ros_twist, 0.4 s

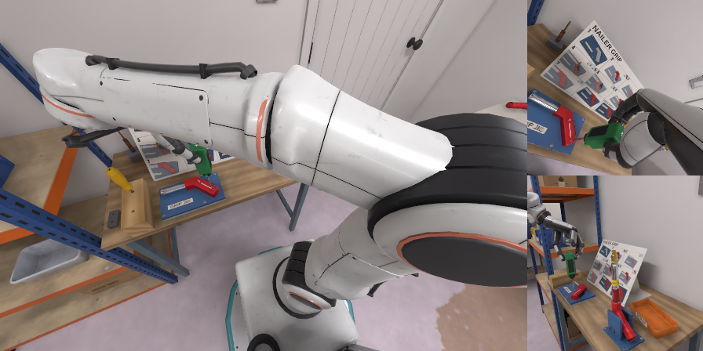R 437 207 246, -4 -33 -94, 99 -12 0, 36, tips 23 38 177, 34 95 178, 9 95 178, -14 60 79, -31 59 72. Base. Camera 13 135 615, 59 -18 -78, -29 -96 0

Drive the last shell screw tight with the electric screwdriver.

twist: {linear: {x: 0.000, y: 0.000, z: 0.015}, angular: {x: 0.00, y: 0.00, z: 0.00}}
gripper: {position: 0.020}
thumb: {thumb_x: 0.000, thumb_y: 0.000, thumb_z: 0.000}
index: {index_x: 0.000, index_y: 0.000, index_z: 0.000}
middle: {middle_x: 0.000, middle_y: 0.000, middle_z: 0.000}
ring: {ring_x: 0.000, ring_y: 0.000, ring_z: 0.000}
little: {little_x: 0.000, little_y: 0.000, little_z: 0.000}
cmd_vel: {linear: {x: 0.000, y: 0.000}, angular: {z: 0.000}}
